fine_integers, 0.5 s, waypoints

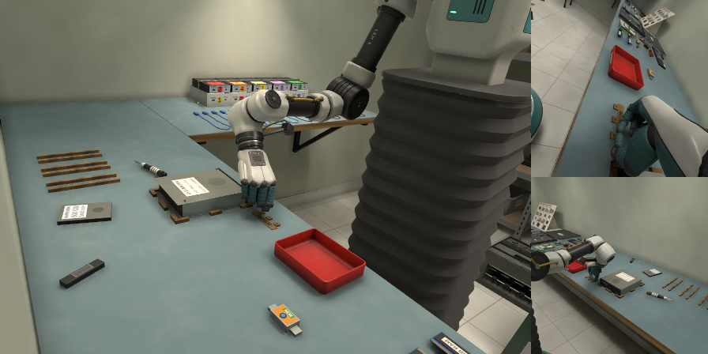R 429 -203 810, 2 4 -100, 41 91 5, 0, tips 17 38 106, 20 53 107, 6 43 68, -9 40 59, -21 38 55. Base. Camera 978 338 1226, -66 -64 -40, -72 68 9
42880,-20291,81014,6582,30617,725,0,1732,3781,10573,1956,5263,10721,618,4333,6751,-949,4022,5943,-2143,3790,5451,0,0,0

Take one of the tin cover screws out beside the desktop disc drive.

42914,-20252,80657,6584,30605,725,2,1766,3979,10500,1983,5132,10588,652,4332,6749,-960,4034,5936,-2120,3796,5451,2,-16,0
